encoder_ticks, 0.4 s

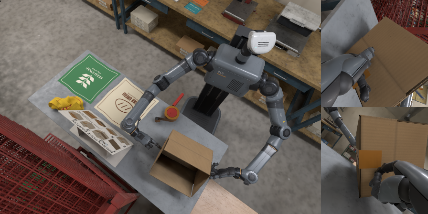R joints 41 41 -12 51 114 -85 -85, 641 -256 73, 10 56 -82, 17 81 57, 0, tips 35 77 94, 30 111 120, 6 40 64, -13 38 59. L joints 32 50 -43 71 -31 61 -143, 595 118 180, -24 -92 30, -60 39 70, 0, tips 58 -103 73, 32 -130 109, 6 -35 94, -21 -132 108. Torso joints 637. Base. Camera 907 -152 1299, -40 -13 -91, -44 89 7
2511,2510,1908,2630,3346,1082,1076,0,35,77,94,30,111,120,6,40,64,-13,38,59,2412,2622,1557,2852,1692,2742,420,0,58,-103,73,32,-130,109,6,-35,94,-21,-132,108,637,0,0,2048

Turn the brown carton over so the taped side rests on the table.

2525,2493,1905,2594,3333,1088,1052,0,35,77,94,30,121,115,6,40,65,-13,38,60,2421,2591,1547,2811,1697,2764,397,0,58,-103,73,31,-128,112,6,-35,94,-20,-131,110,637,0,0,2048
